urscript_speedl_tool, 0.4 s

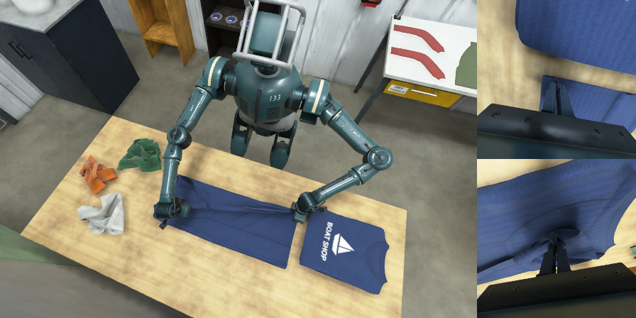R -281 1081 327, 12 92 38, -94 -2 34, 5. L 243 1102 283, -1 100 0, -36 0 -93, 5. Base. Camera 1936, -2 88 47, 100 3 0

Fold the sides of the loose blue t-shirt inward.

speedl(in_tool([-0.051, -0.008, -0.023, 0.01, 0.07, -0.10]), a=5) # right
rq_move(241) # right
speedl(in_tool([-0.001, -0.005, -0.005, 0.00, 0.00, 0.00]), a=5) # left
rq_move(255) # left
set_base([0.000, 0.000, 0.000])
